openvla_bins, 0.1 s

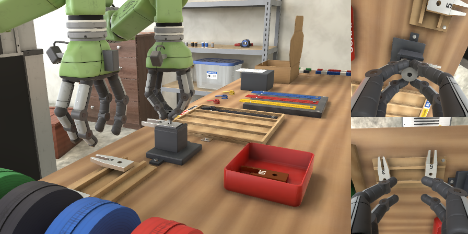R -133 23 550, 1 96 29, 48 -26 84, 42, tips 19 -29 147, 18 29 147, -18 29 147, -18 -29 147. L -11 -12 710, 1 96 29, -95 -8 30, 1, tips 19 8 146, 18 -9 146, -18 -8 147, -18 9 146. Base. Camera 289, -1 -96 -29

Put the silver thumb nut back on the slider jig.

128 128 128 128 128 128 86 128 128 128 128 128 128 128 128 128 128 128 128 128 130 129 128 128 128 0 128 128 128 128 128 128 128 128 128 128 128 128 128 128 128
